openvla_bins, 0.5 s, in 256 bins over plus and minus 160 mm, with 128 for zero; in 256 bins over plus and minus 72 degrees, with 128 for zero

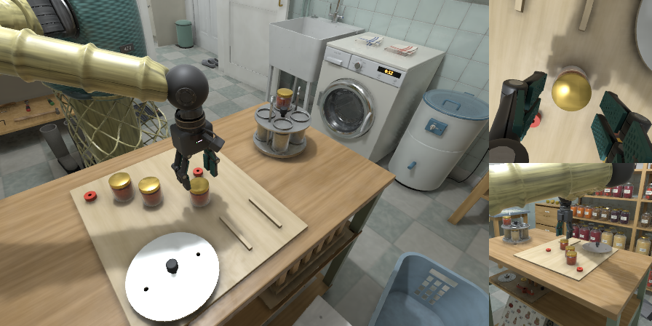R -120 27 665, -3 75 66, -78 40 -49, 66. Base. Camera 565, 3 -76 -65

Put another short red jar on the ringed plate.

127 130 129 128 128 128 151 128 128 128
